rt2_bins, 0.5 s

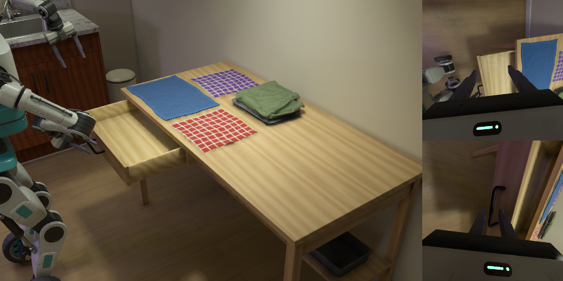R 365 -70 729, 70 0 -72, 71 1 70, 35. L 434 220 1040, 26 0 -97, 97 2 26, 89. Base. Camera -32 -1769 1771, 44 73 -53, 85 -53 -2

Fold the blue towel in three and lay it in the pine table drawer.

0 128 128 160 118 171 145 152 128 128 128 128 128 128 77 128 128 128
